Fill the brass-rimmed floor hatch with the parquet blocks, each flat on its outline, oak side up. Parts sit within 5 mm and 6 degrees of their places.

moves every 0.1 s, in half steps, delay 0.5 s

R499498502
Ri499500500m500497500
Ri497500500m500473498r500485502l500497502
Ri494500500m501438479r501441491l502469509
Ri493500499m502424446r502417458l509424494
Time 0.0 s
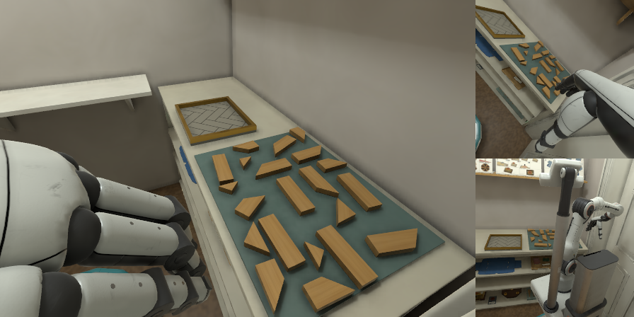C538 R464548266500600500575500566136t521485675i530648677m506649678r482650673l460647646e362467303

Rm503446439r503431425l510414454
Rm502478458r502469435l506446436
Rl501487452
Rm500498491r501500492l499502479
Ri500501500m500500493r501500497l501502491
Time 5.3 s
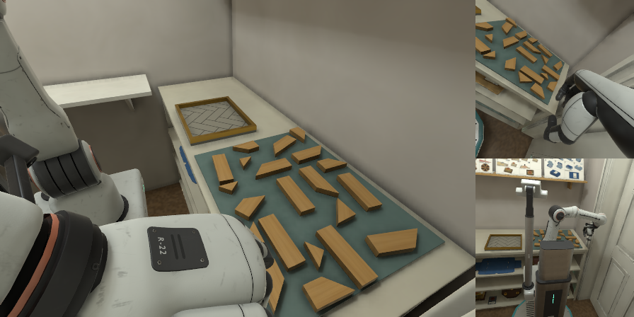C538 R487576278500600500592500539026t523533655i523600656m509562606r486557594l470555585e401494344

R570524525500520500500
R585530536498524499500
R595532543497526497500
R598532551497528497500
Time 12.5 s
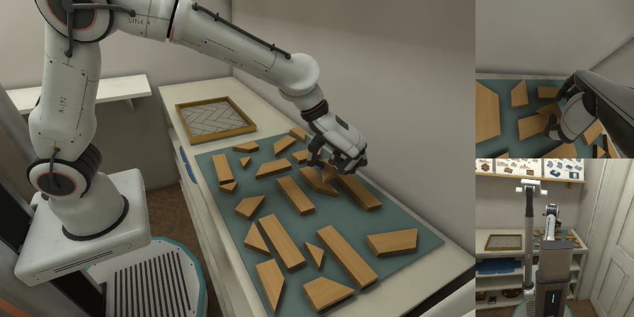C538 R562603378501600499595499470021t524538655i524595657m509564589r485561580l469560572e433503362

R439498611504484502500i502488495
R435498605501484503500
R430498603501482503500
R426500601504482502500
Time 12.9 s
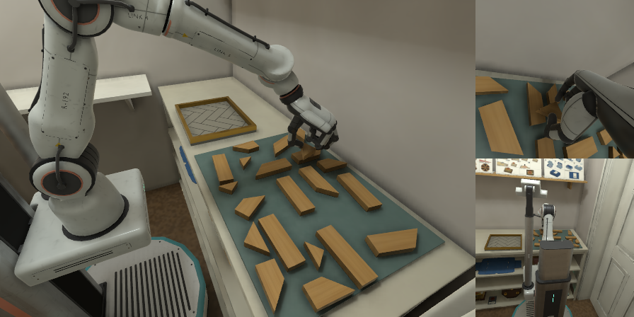C538 R551603408501600499599499483020t524538655i524595657m509564589r485561580l469560572e429502368

R421498599504484502500
R419498593502484501500
R420498594501480503500
R425500594503476503500
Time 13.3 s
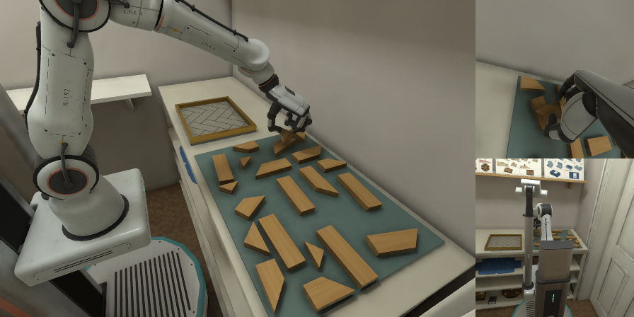C538 R539603428501600499600499494020t524538655i524595657m509564589r485561580l469560572e424501372

R436498592503472503500
R447498593502468501500
R461498590502466501500
R469498587504466502500
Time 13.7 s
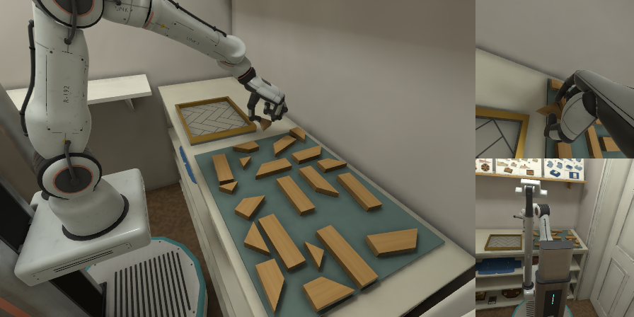C538 R521603450501600499600499507020t524538655i524595657m509564589r485561580l469560572e419500376

R470498585504466502500
R466496585504464502500
R464496585504464502500
R461496586504464500500
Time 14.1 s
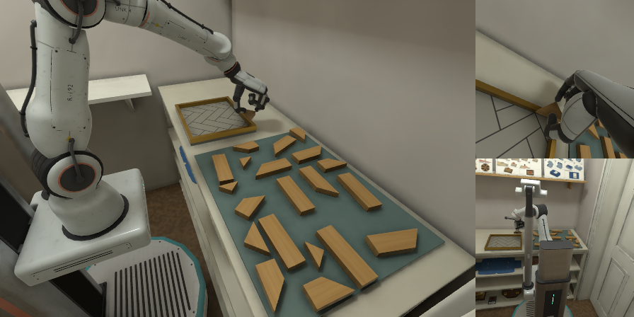C538 R509603473501600499595500533020t524538655i524595657m509564589r485561580l469560572e418501381

R457496586504464500500
R453496584504466502500
R452496582504466502500
R450496581504466500500
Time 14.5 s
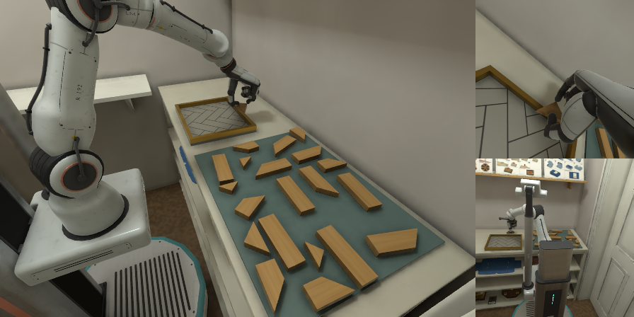C538 R502603490500600499585500553020t524538655i524595657m509564589r485561580l469560572e420505388

R451496575504468500500
R452498566504472502500
R464504548504480502500
R478510530504488502500
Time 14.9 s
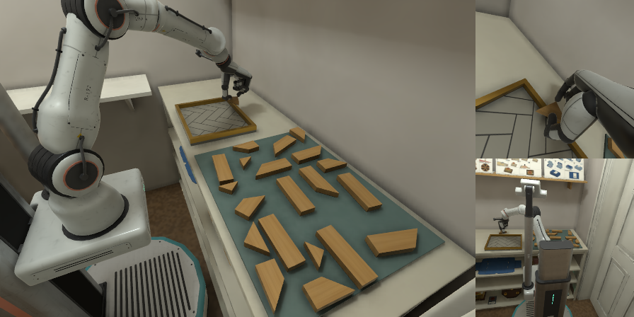C538 R490603511500600499565500576020t524538655i524595657m509564589r485561580l469560572e421509396

R490512513504492500500
R497512503
R501506498502500501500
R502504496t501508497i501492496
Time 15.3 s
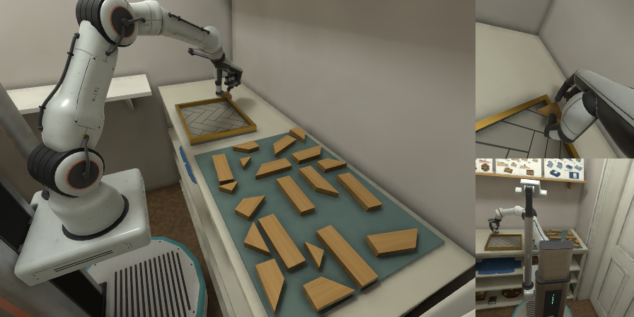C538 R482604523500600500551500586020t524538655i524595657m509564589r485561580l469560572e422514403

Rt501505498i501494497r500500499
R499500497
Ri501495498
hold
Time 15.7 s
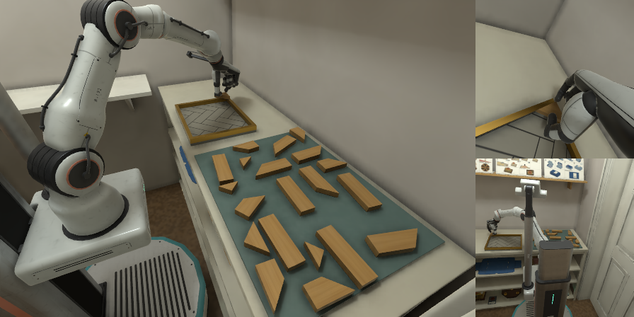C538 R480607525500600501549500587020t524538655i524595657m509564589r485561580l469560572e422515404

hold
hold
R500496496
hold
R502496496
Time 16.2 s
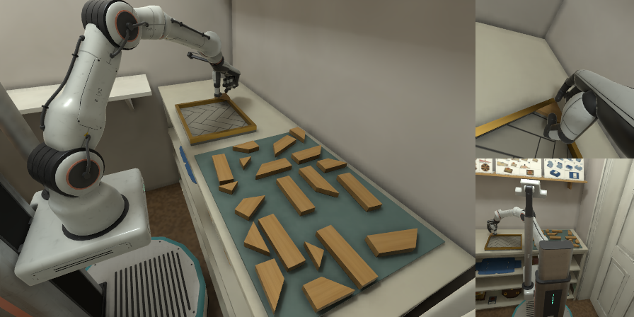C538 R480607525500600501549499587021t524537655i524595656m509564589r486561579l469560572e422515405

hold
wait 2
R498498499501500498500
R499500502500500496500
R499504502500500496500
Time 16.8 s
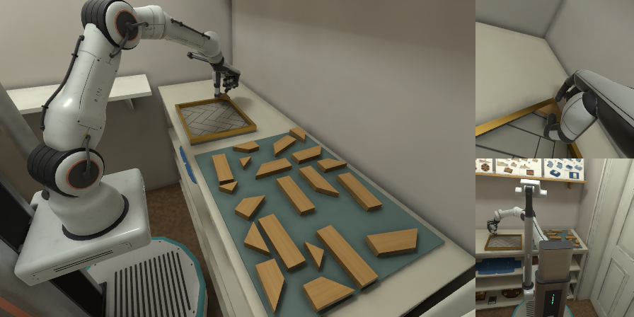C538 R481607525500600501549499587021t524537655i524595656m509564589r486561579l469560572e422515404

R499508502499500497500
R498510499
R499512497
R499514497
R499516497
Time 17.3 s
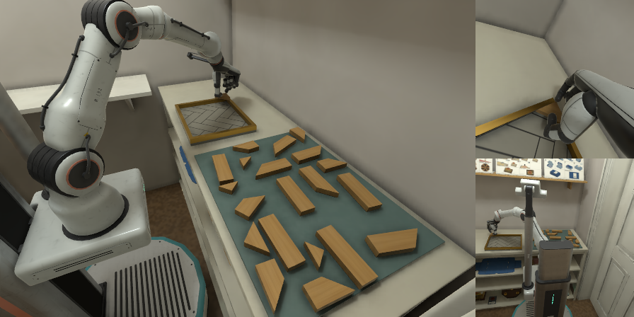C538 R481608526502600501549499587021t524537655i524595656m509564589r486561579l469560572e422515405

R500510500
R502504501
R501500503
hold
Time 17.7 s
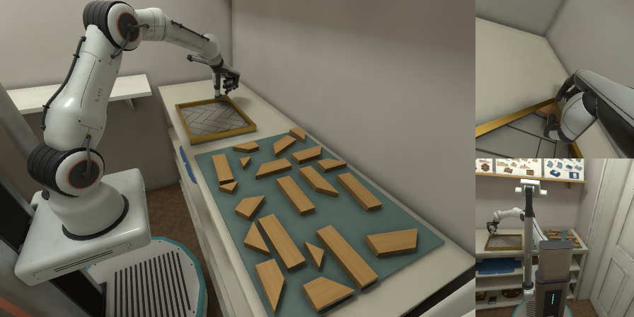C538 R481610526502600500549499587021t524537655i524595656m509564589r486561579l469560572e422516406

R500498500
Rt501507498i501494498
hold
Rt501508498
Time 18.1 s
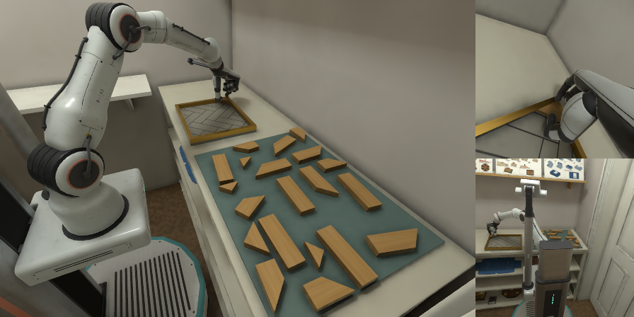C538 R481613527502600500549499587021t524537655i524595656m509564589r486561579l469560572e423517407

Rt500507498
Rt500502499i500498499
Rt500499500i500501500
Ri500502500
Rt500498500i500503500
Rt500497500i500503500
Ri499503500m500499504r500499502l500499502
Rt499499500m500498509r501495505l501496504
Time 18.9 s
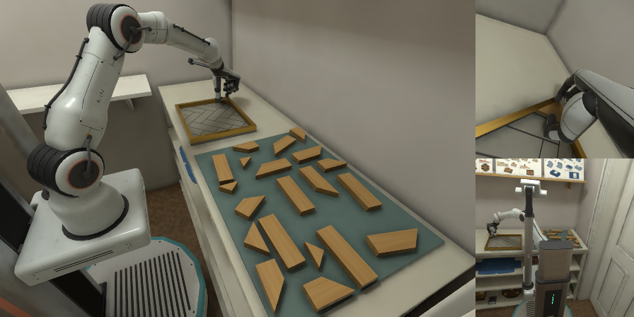C538 R481613527502600500549499587022t524536655i524594656m509564589r486561579l469560572e423518407

Rm500497511r500499507l500498506
Ri500501500m500499510r500499505l502497506
R499496497m500501507r499502506l501499508
R499490497r500501505
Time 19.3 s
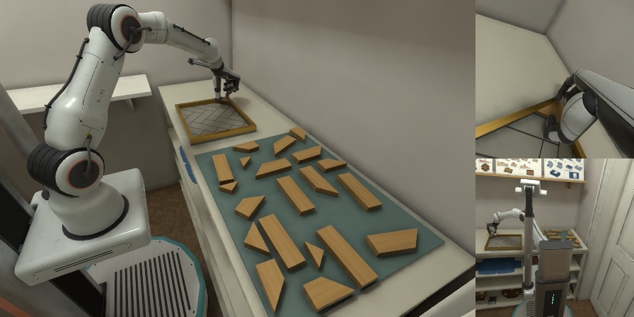C538 R481613527502600500549499587026t524533655i524598656m509563590r486561580l469559572e423518407

R499484497m500501503r500500503
R499478497r500499502
R501476494501502498500r500499502
R511476479501506498500r500499502
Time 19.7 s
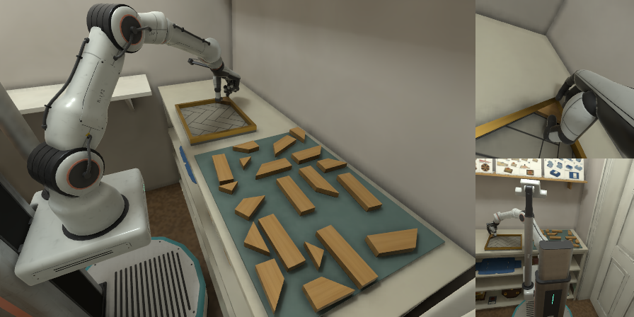C538 R481613527502600500549499587026t523533655i523600656m509561603r486559588l470555580e423518407

R524480458500512500500t500504499i500498500r500499502
R543488429499520502500t501506499i501495500
R554494404500528500500t501506500
R562498381500536500500i501495500
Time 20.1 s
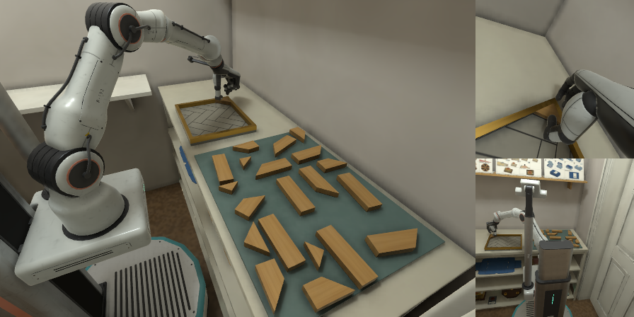C538 R481609527503600500549498587026t523533655i524600656m509562606r486558592l470555584e422516406

R562498366499540502500t500501499i500498499m500500499r500500499
R557498361499540502500t500498500i500499500m500499500r500499500
R551498361498540499500t500499500i500499500
R542498361496540500500t500503499i500495499m500500497r500500497l501501498
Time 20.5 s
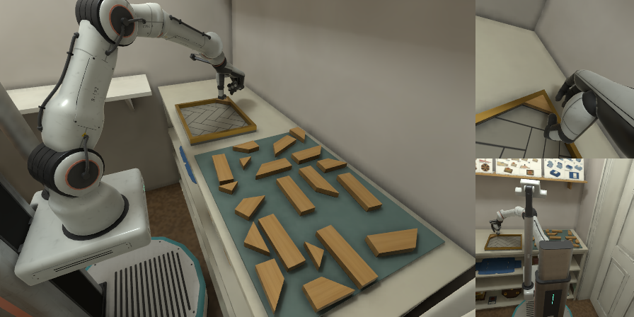C538 R492607510502600501564498577018t524539654i524595656m509562606r486557594l470555584e422511398

R537498359496542500500t500501500i500499500m500501500r500501500l500500501
R527498366497540501500i500501501r500500501
R521500365497540501500t500499501m500500502r500500502
R513500364496540500500
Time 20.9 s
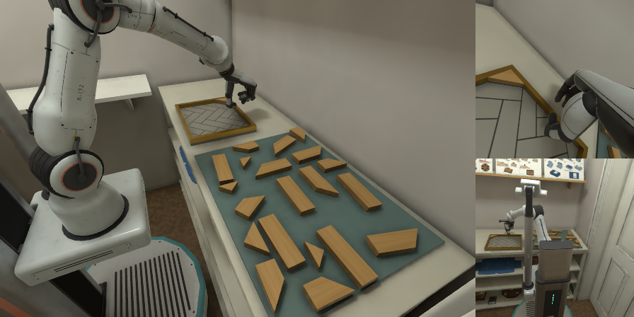C538 R502607484501600502582498558018t524539654i525594656m509561605r486557593l470555584e419503384

R506498363496542500500l501500500
R499498369496542500500
R493500375496540500500
R485500374495540502500
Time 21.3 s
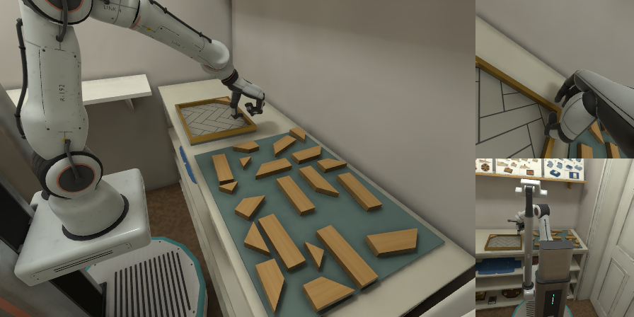C538 R509607451500600502596499527016t524540655i525593657m509562605r486557594l469555585e413497371

R478500378495540502500
R477500392497538501500
R478500410497532501500
R481504433495524502500
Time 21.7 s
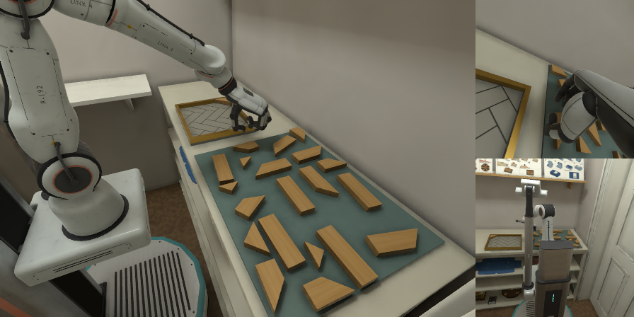C538 R509607427501600502600499500017t524540655i525593657m509562605r486557594l470555585e405495361

R486508457495516502500
R491512476496510500500
R497510492497504501500
R500508500
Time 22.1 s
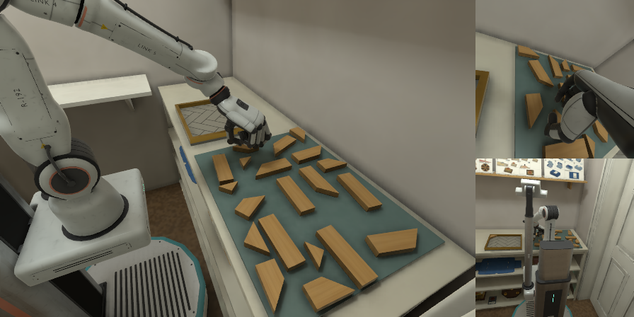C538 R504607403500600502596500473017t524540655i525593657m509562605r486557594l470555585e396494353

R500506500
hold
hold
hold
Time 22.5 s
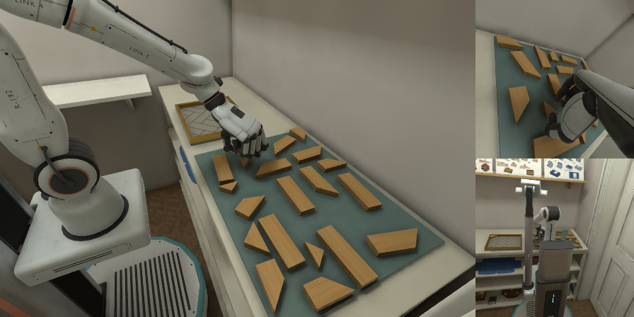C538 R502609397500600501594500466017t524540655i525593657m509562605r486557594l470555585e395494353

hold
hold
R500500500
hold
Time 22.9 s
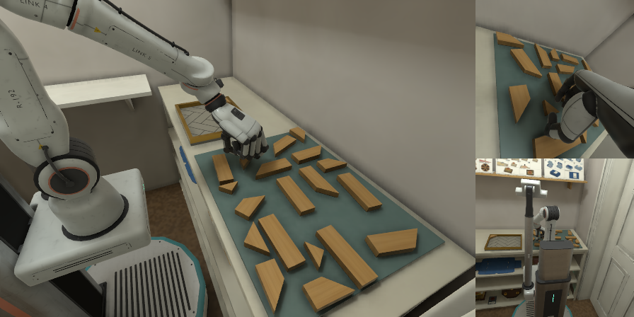C538 R502610398500600500594500465017t524540655i525593657m509562605r486557594l470555585e396494353

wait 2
R500504500
R500510500
R500516500501498498500
R500516500
R498514499
R498510499
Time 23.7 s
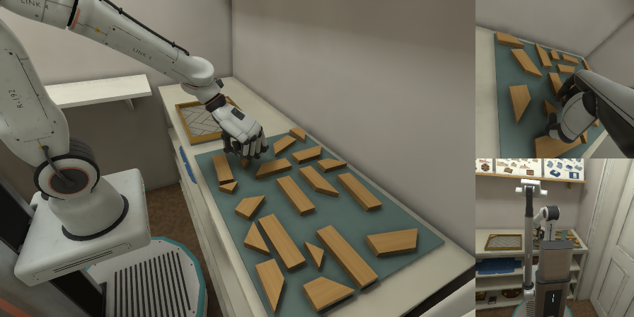C538 R502610398500600500594500465017t524540655i525593657m509562605r486557594l470555585e396494353

hold
R500502500
hold
Rt500505500i500495500
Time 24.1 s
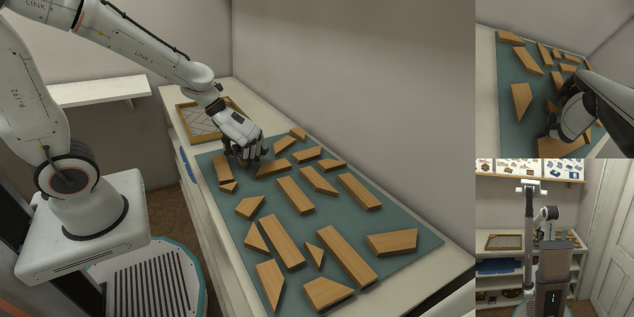C538 R502614398500600500594500466017t524540655i525593657m509562605r486557594l470555585e397494354

hold
Ri500495500
Rt500499500i501495500
Rt501501498i501496498m500500499r500500499l500500499
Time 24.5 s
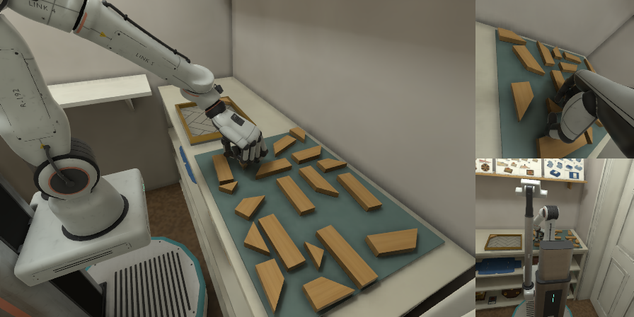C538 R502615398500600500594500466016t524540655i525593657m509562605r486557594l470555585e398494355

Rt501506497i501493496m500500496r500500496l500500496
Rt501511495i501491495m500499495l501500496
Rt501511496m500500495r500500496l501501496
R501496498t501513496i502489496m500500495r500500496l501501496
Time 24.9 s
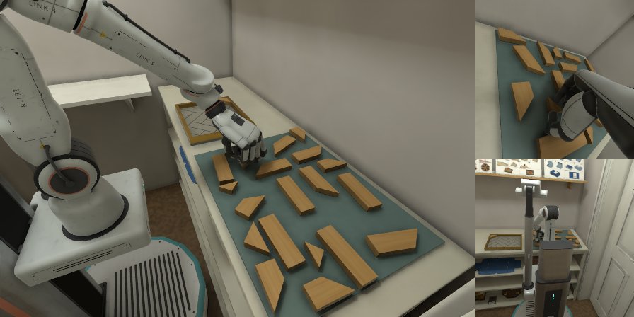C538 R502615398500600500594500466011t524543655i525589657m509562605r486557594l470555585e398494355

R501490498m500500496r500500496
R499482497m500500496r500501496l501501497
R498476499i502488494m500500496r500501496l500501497
R500474500m500500496r500501496l500501497
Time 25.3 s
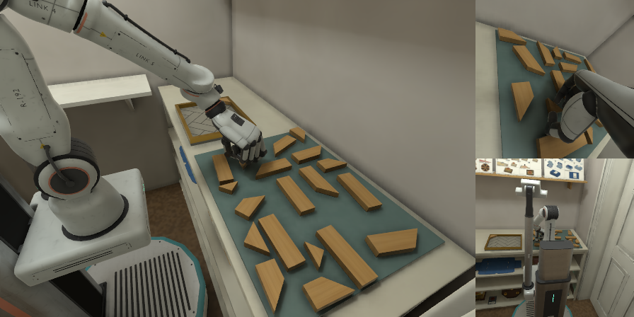C538 R502615398500600500594500466011t524542654i525587656m509561600r486557590l470556581e398494355

R500476500m500500496r499501496l500501497
R499480497
R499488497m500502498r499502498l500501498
hold
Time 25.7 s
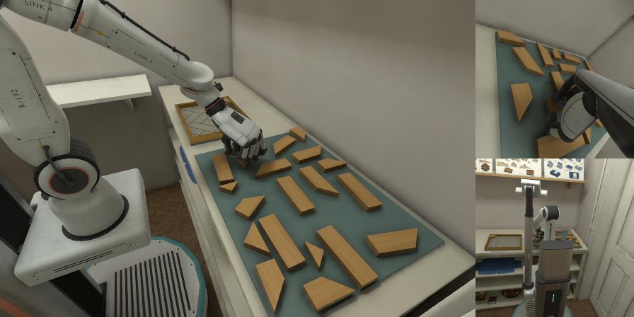C538 R502612398500600500594500466010t524543655i525588657m509562595r486558585l470557576e396494354

R500498500
Rm500501499r500502499l500501499
hold
hold
